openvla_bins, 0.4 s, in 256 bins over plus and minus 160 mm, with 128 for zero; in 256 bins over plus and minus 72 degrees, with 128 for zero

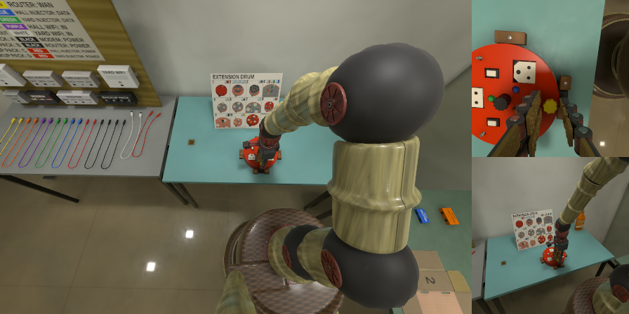R 119 26 880, 0 45 89, 9 89 -45, 27. Base. Camera 856, 0 -45 -89

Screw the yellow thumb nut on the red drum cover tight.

128 128 128 128 89 52 53 128 128 128
